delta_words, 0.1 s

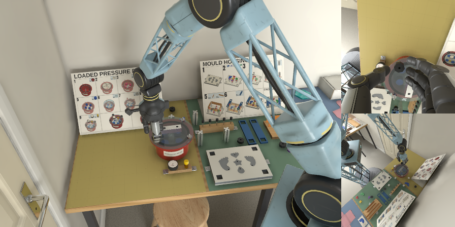R -98 813 865, 1 100 0, -22 0 98, 40, tips 0 -33 176, 30 30 178, 0 31 178, -30 31 178. Camera 974, -3 64 77, 100 4 0

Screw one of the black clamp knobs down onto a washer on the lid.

R right 1 tipnear 1 ccw 26 open 1t500500500i500500500m500500500r500499499
